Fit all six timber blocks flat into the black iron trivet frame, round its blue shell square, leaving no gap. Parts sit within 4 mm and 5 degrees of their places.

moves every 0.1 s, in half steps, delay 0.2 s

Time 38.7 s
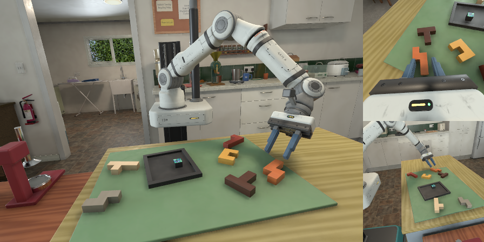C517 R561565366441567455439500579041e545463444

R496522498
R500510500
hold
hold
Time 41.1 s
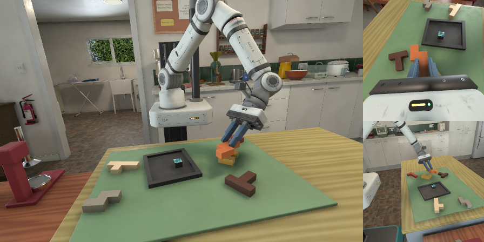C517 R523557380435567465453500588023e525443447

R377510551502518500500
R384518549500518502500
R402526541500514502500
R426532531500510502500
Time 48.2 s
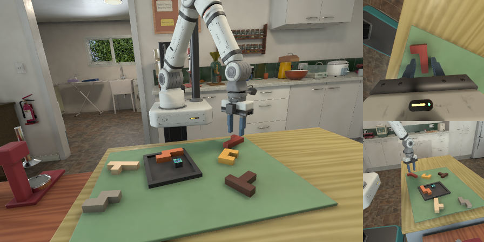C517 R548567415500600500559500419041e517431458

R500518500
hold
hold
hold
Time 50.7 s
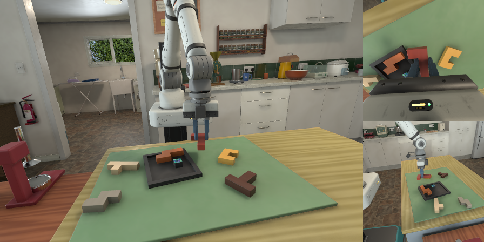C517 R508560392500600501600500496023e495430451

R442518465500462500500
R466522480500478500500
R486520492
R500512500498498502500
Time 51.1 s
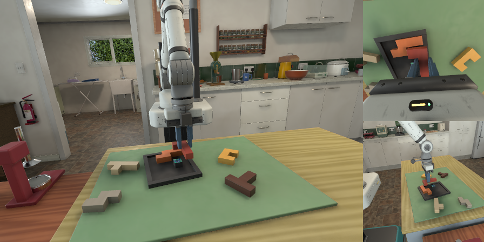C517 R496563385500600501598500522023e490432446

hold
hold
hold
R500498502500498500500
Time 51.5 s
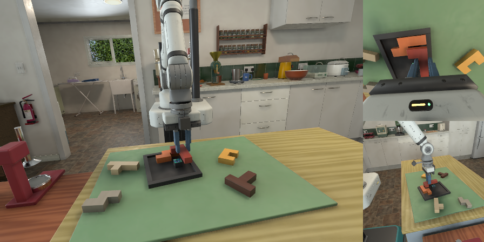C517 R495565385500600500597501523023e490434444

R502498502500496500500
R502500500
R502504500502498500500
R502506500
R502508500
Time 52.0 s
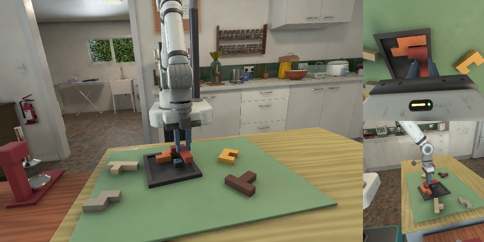C517 R496565385499600500597501525023e490434444

R500510500
R498512502
R494512502
R496510500
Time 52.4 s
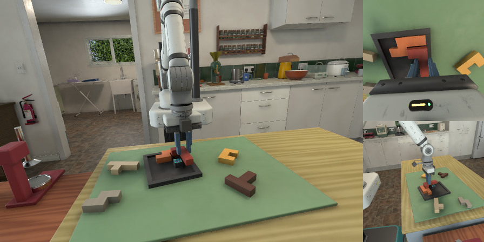C517 R496567385499600501597500525023e490435443

R498510500
R500512500
R500512502500498500500
R500510502
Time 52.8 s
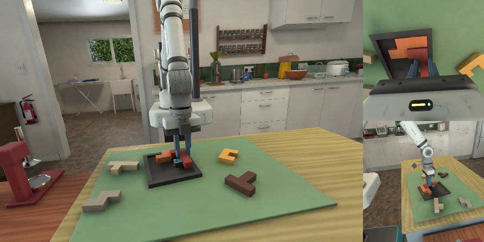C517 R495570385500600501597500525023e490436441

hold
R502502502
hold
R500500500
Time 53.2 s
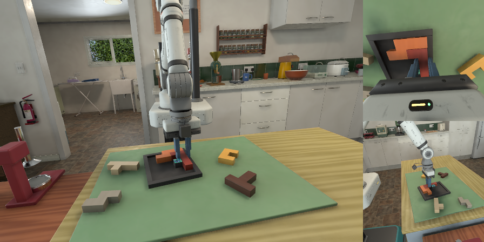C517 R495571385500600501596500526023e490437440

hold
hold
R500500500500500500513
hold
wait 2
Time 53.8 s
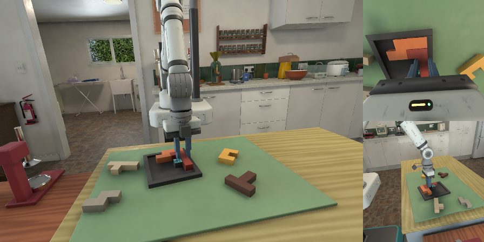C517 R495572385500600501596500526026e490437440

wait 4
R500486500
R500474502
R498472502500504498500
R492478502502508498505
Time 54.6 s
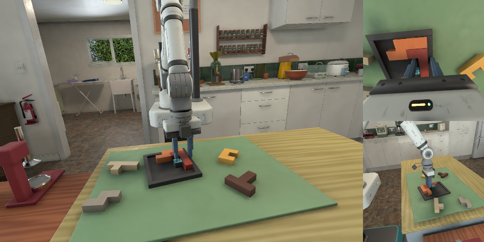C517 R495571385500600501596500526036e490437440

R480478500506522494500
R466474500512538488500
R452474500518552484500
R444478497522562482500
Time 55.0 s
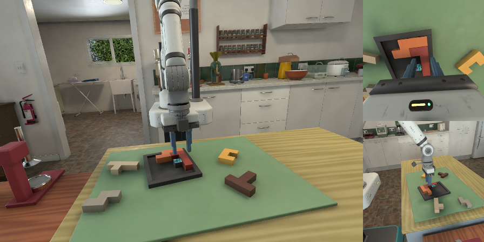C517 R493565385503600503599497516041e486434443

R442486497524568480500
R442488495524570478500
R440490495522570478500
R440490493522570480500
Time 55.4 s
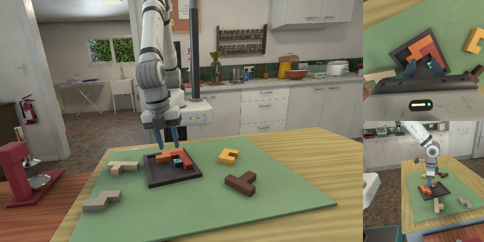C517 R483561385517598513596486477041e478435442

R440492493524570480500
R440494491524570480500
R438496491524570478500
R438496491522568480500
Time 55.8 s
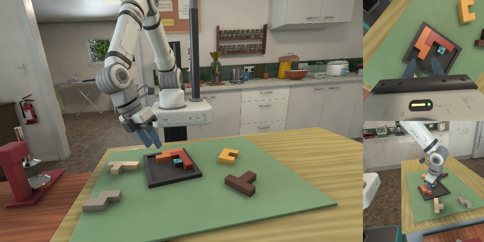C517 R471559384538591514570481432041e466439439

R440498491522568480500
R442500487522566480500
R446502489520558482500
R454504492516548486500
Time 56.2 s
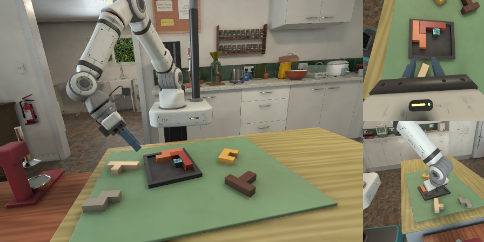C517 R457559381558582504521490403041e450445439

R472504496510534490500
R484504498506520494500
R494504498
hold
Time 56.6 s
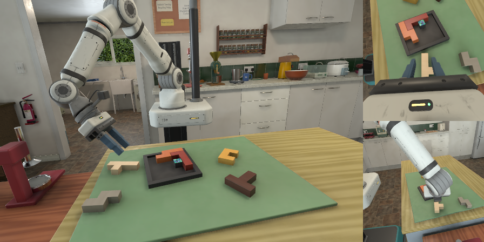C517 R449559380565576493491499400041e445447440

hold
hold
R506502500
R512508498
R522520496
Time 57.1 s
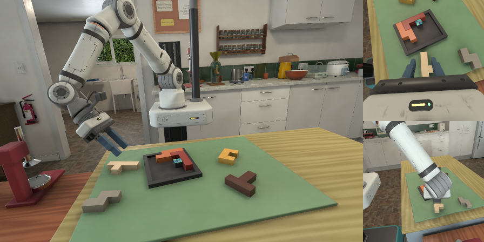C517 R448560380565576492488500401041e444448440

R528532496
R526542496
R518542496500500500491
R508534498
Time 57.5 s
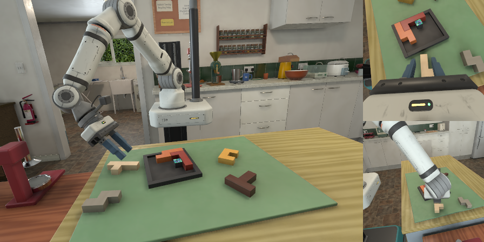C517 R453565379565576492488500401041e445450437

R504522500
hold
hold
hold
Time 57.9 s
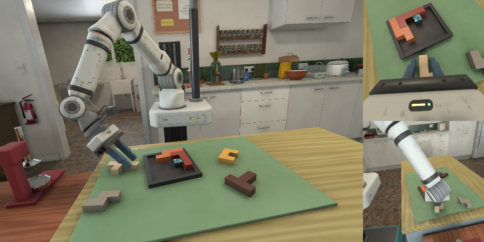C517 R455571379565576492488500401032e445453434

R500500500500500500483
hold
hold
hold
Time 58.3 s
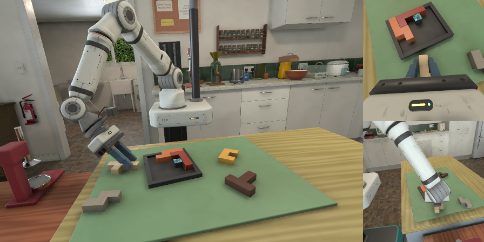C517 R455571379565576492488500401024e445453434

hold
R500500500500500500490
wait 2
R500492500
R502484498498504502500
R506474494498520502500
R514472488498536504500
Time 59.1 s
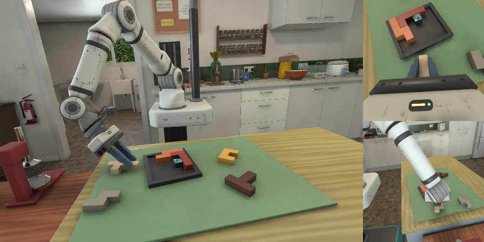C517 R455570379565576492488500401023e445453435

R520474482500552506500
R524480478502562506500
R524484478506570506500
R524488480508570508500
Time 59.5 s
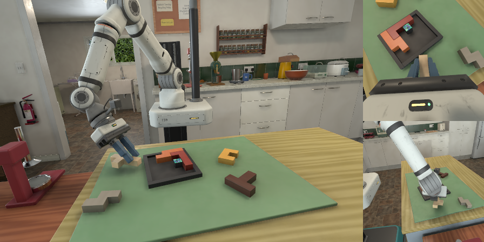C517 R458565376558578475461499408023e449445439

R526490482512570510500
R526492482512570510500
R524494482512570508500
R524494484512568508500
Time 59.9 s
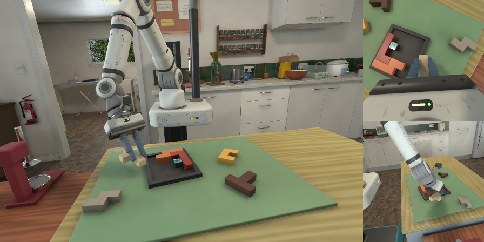C517 R463563372535583457422500437023e459437445

R526496484512566508500
R526496486508564508500
R524496486504564508500
R522496486500562506500
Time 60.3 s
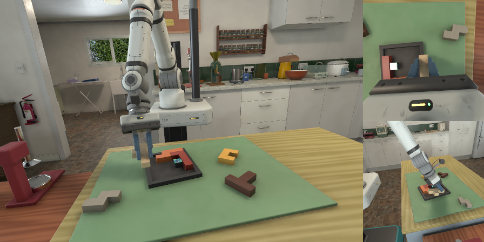C517 R468562369508588453402498480023e471432447

R522494486494562506500
R522496486490564508500
R524494484486566508500
R526496486484568506500
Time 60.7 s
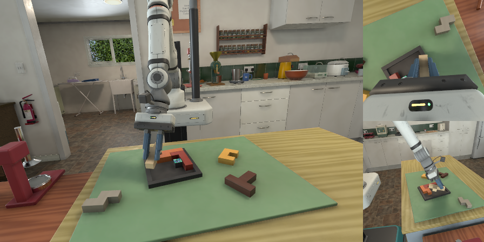C517 R473561366479586454405493530023e484433445

R524498488482570506500
R524498490484570506500
R526500490486570506500
R524500492488566504500
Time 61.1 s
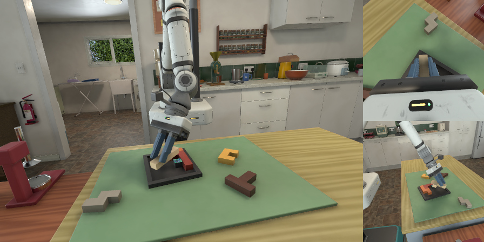C517 R478561363454580461431495572023e495438440

R522504496490558502500
R518506498492548502500
R510512498498530502500
R504514498
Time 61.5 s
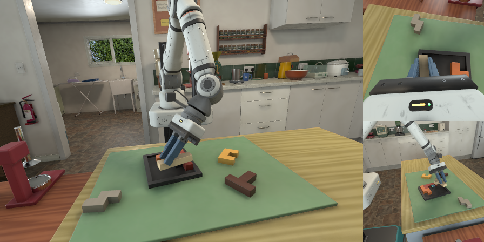C517 R483561362439576478466500594023e503445434

R498510500
R498502502500500500500
R500500500
hold
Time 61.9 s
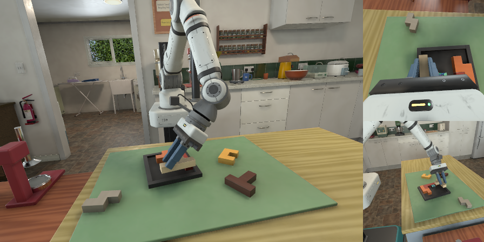C517 R483563362438576481471500596023e504448432

R500500500
R498500502500504500500
R498502502500506500500
R498506502500506500500
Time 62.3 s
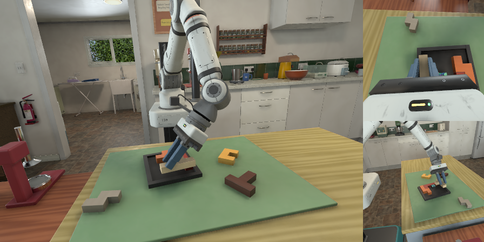C517 R483564362437576482472500596023e504448432

R498510502
R500512502
R500512500
R500510502
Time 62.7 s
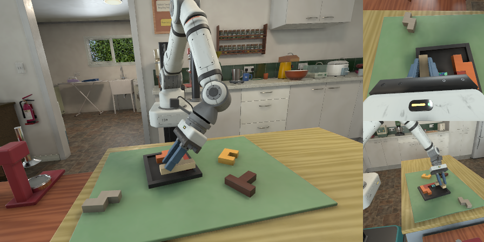C517 R483565362437576484475500597023e504449431

R500510502
R500512502
R500512500
R502512500500498500500
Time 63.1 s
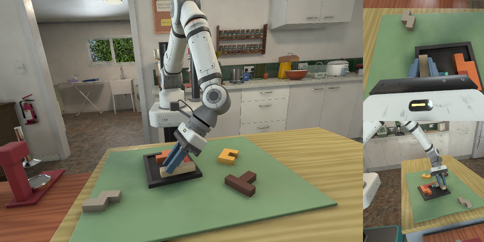C517 R483567363437576484475500597023e504450430

R504510500
hold
R500504500
hold
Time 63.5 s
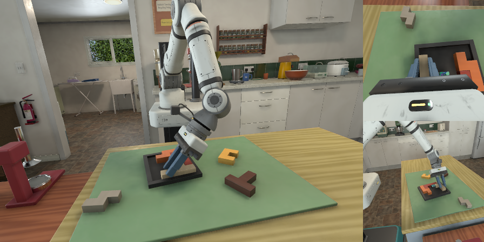C517 R484570363437576483474500597023e505452429

hold
R500502500500500500513
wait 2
R500500500
hold
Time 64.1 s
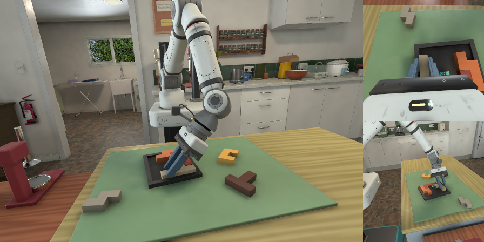C517 R484570363437575483474499597029e505452429

hold
R500498500
R500486500
R500476500
R502472502
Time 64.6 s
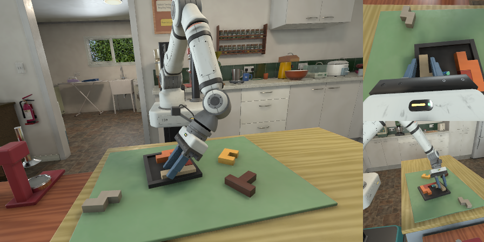C517 R484570363437576483474500597036e505452429

R508474504500496500530
R528472512500486502500
R550468524498476502500
R578470537496466504500
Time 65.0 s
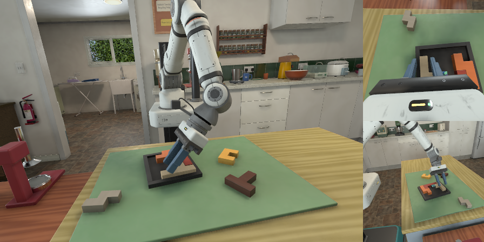C517 R484565363437576483473500596036e505449431

R596476545496458504500
R608484549496452504500
R610490551496450504500
R610496551496450506500
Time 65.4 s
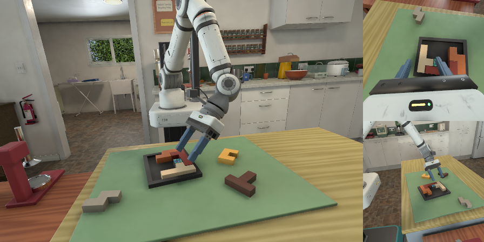C517 R501559370442573465449501586066e513440444

R608500549496452506500
R596504543498458504500
R576504535498466502500
R550508522498478502500
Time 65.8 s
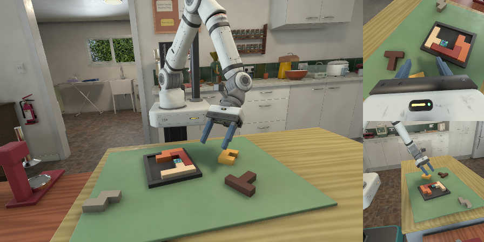C517 R523558380455570444422500563066e522437453

R528508512500488500500
R512506506500494500500
hold
R500500500500500500500
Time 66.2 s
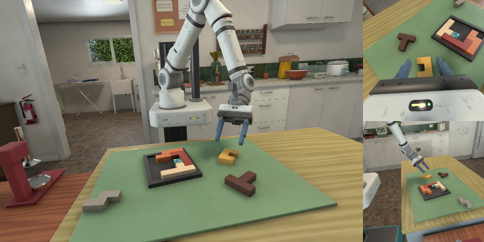C517 R532560385462569438415500552066e525437456

hold
hold
R496502496
R492506490
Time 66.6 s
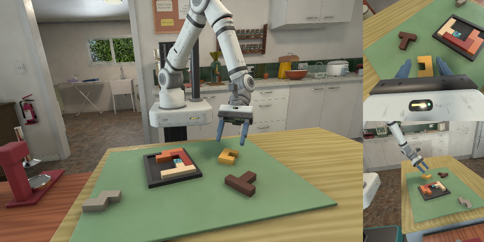C517 R533560385463569438414500551066e525437456

R486518480
R482528474
R482540476
R488544482500500502491
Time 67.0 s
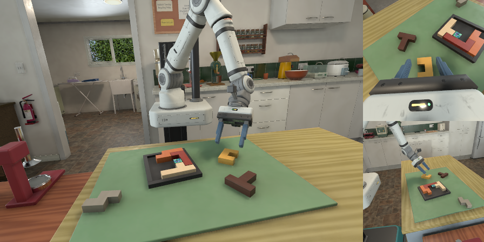C517 R531561383463569438414500551066e525438454

R494536490
R498522496
hold
hold
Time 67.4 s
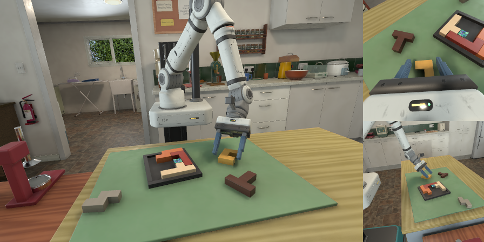C517 R529570379462569438414499551064e527444447

hold
R500500500500500500483
hold
hold
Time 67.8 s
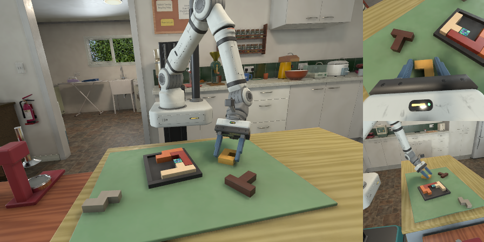C517 R528571379462569438414499551053e527445447

hold
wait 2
R500492500498500498500
R498482500500500498500
R488470502508498498500
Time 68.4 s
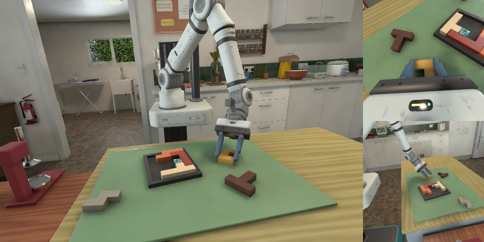C517 R528571379462569438414499551048e527445447

R476466504516494496500
R464470506526492494500
R456478506532488492500
R454484504534484490500
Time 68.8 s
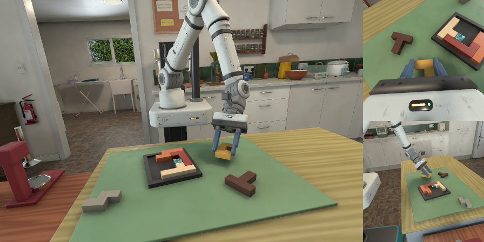C517 R525565379466574442413498549048e523440449

R454488504530480486500
R454490504524476484500
R450490504518474482500
R448492501510472482500
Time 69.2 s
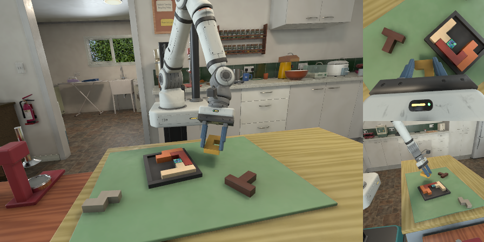C517 R516562380478587457407495538048e510432452

R446494499504472480500
R440494497496470482500
R432492495488468482500
R430494497484466484500
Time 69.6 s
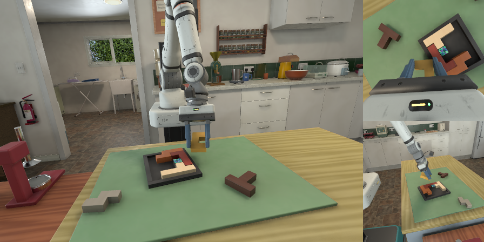C517 R506561380498592460402507519048e497428453

R432494497478468486500
R436496495474472492500
R438498493470478498500
R444500493468484506500
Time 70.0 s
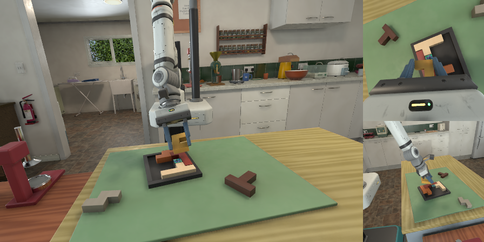C517 R490560379520584449402519493048e481427453

R446502493468488512500
R450504496470490518500
R454508496476492520500
R464512496482494518500
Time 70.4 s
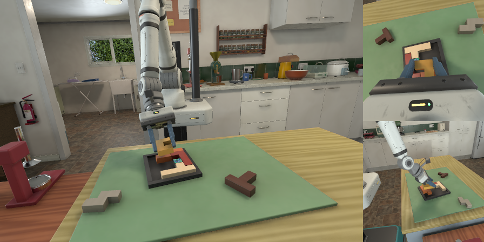C517 R479560378521572434403510480048e473430450

R480516498
R494518500498498504500
hold
hold
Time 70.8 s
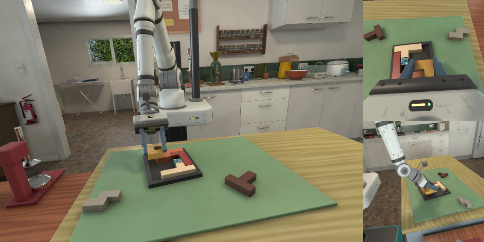C517 R474563378517568429403500477048e470432447

hold
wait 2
R502500500502496500500
R502502498502494500500
R500506498
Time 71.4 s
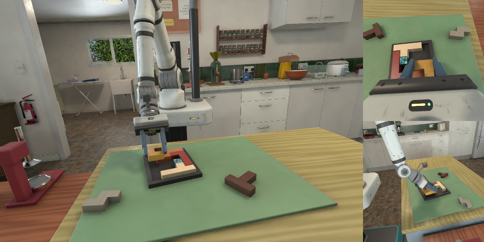C517 R474564378517569430403500476048e470433445

R500510500
R500512502
R502512500
R504512500
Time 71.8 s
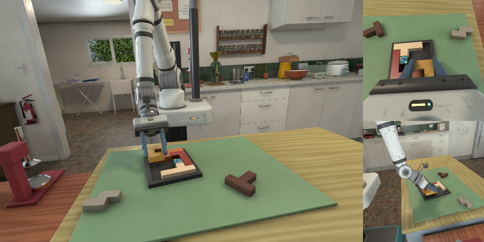C517 R474565377519569431404500474048e469434445

R504510500
R502510500
R498512500
R496512502
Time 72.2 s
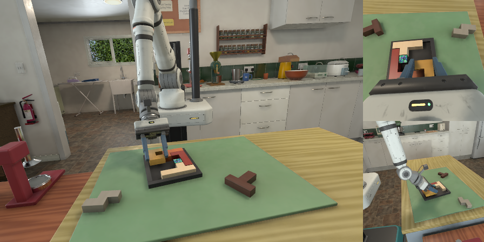C517 R475567377519569431404500474048e469436442

R496510502
hold
R500502500
hold
